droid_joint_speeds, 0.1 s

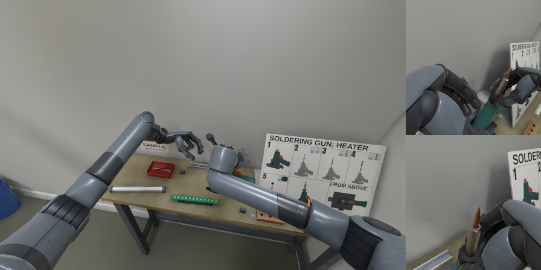R joints 52 24 -69 88 12 -90 138, 644 -3 164, 38 27 -89, 56 -83 -1, 22, tips 15 26 123, 25 66 124, 6 64 124, -13 40 59. L joints 35 34 -15 73 97 -73 -1, 625 133 205, -40 -72 -57, -87 49 -1, 28, tips 17 -25 124, 25 -69 125, 6 -69 125, -13 -40 66. Torso joints 703. Base. Camera 134 15 709, 76 14 -63, 18 -98 0

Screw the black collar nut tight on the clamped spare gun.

[0.14, -0.52, 0.09, -0.63, 0.03, -0.59, 0.68, 0.93, 0.003, 0.010, -0.001, 0.000, 0.000, 0.000, 0.000, 0.012, 0.006, 0.000, 0.010, -0.006, 0.00, 0.01, 0.00, 0.03, 0.00, 0.00, 0.03, 0.71, 0.000, 0.000, 0.000, 0.000, 0.000, 0.000, 0.000, 0.000, 0.000, 0.000, 0.000, 0.000, -0.009, 0.000, 0.000, 0.00]
